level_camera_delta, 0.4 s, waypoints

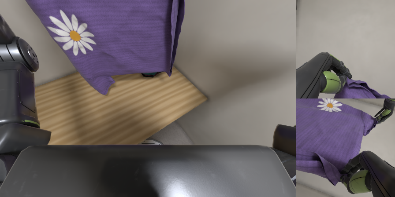R 100 0 446, 0 42 91, -100 -3 2, 0, tips 17 46 122, 21 60 126, 3 54 124, -12 51 122, -27 53 109. L -335 -103 443, -1 41 91, 68 67 -30, 0, tips 11 -56 117, 23 -54 124, 2 -62 127, -13 -52 122, -28 -53 109. Base. Head 0 60. Camera 645, 0 87 50, 100 0 0

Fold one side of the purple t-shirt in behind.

R500500499t504534477i498473487m501493496r500500500l500500500 L500500499t509478485i497520489m503517492r500500500l500500500 B500500500 E499500
